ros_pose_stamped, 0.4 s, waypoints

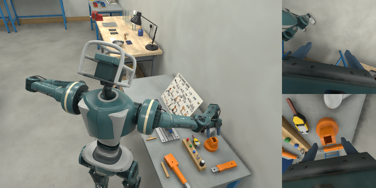R 410 -631 876, -33 -24 -91, 59 -81 0, 76. L 300 344 930, 0 0 -100, 71 70 0, 110. Base. Camera -634 -351 1956, 76 21 -62, 30 -95 5
right_pose: {position: {x: 0.4103, y: -0.6305, z: 0.8755}, orientation: {x: 0.929, y: 0.305, z: -0.198, w: 0.066}}
right_gripper: {position: 0.0763}
left_pose: {position: {x: 0.3003, y: 0.3436, z: 0.9303}, orientation: {x: 0.384, y: 0.923, z: 0.000, w: 0.003}}
left_gripper: {position: 0.1100}
base: {forward: 0.0000, left: 0.0000, turn_left: 0.000}

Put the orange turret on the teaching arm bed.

right_pose: {position: {x: 0.3947, y: -0.6393, z: 0.8325}, orientation: {x: 0.931, y: 0.301, z: -0.198, w: 0.065}}
